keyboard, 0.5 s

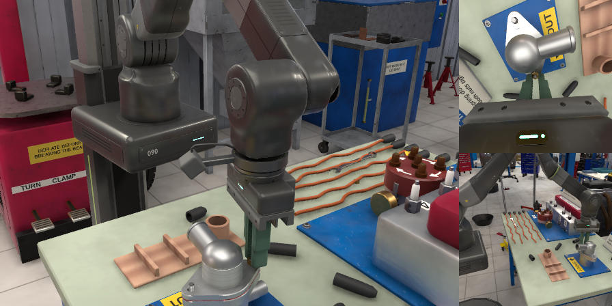R 39 374 531, 0 100 0, -35 0 94, 11. Camera 465, 0 39 92, 100 -1 0

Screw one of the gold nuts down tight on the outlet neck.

> s4 e43 z15
